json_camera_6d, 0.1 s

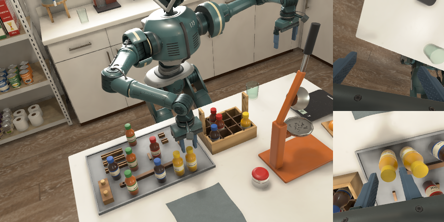R 88 141 1179, 15 78 61, -92 33 -20, 39. L 584 -341 1482, 15 78 61, -85 41 -32, 110. Base. Camera 1720, -15 -78 -61
{"right": {"position": [0.088, 0.141, 1.179], "rotation": [0.359, 0.529, -0.769, -0.922, 0.331, -0.202], "gripper": 0.039}, "left": {"position": [0.584, -0.341, 1.482], "rotation": [0.500, 0.468, -0.728, -0.853, 0.414, -0.319], "gripper": 0.110}, "base": [0.000, 0.000, 0.000]}

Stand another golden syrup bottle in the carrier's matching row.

{"right": {"position": [0.090, 0.149, 1.186], "rotation": [0.358, 0.526, -0.771, -0.920, 0.340, -0.195], "gripper": 0.039}, "left": {"position": [0.583, -0.341, 1.482], "rotation": [0.500, 0.468, -0.729, -0.853, 0.414, -0.319], "gripper": 0.110}, "base": [0.000, 0.000, 0.000]}
